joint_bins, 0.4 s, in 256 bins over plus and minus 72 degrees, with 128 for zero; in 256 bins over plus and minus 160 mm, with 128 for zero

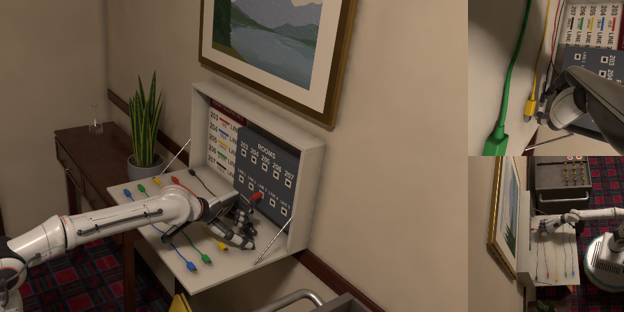R joints -20 -5 97 -7 29 -74, 690 190 18, 76 -32 -57, 39 92 1, 25, tips 21 34 176, 21 99 178, 9 62 105, -14 57 94, -30 56 84. Torso joints 189. Base. Camera 298 -845 821, 27 86 -44, 96 -26 7

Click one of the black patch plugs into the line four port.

121 122 134 92 131 166 47 128 128 128 128 128 128 128 128 128 128 128 128 128 128 128 128 128 128 128
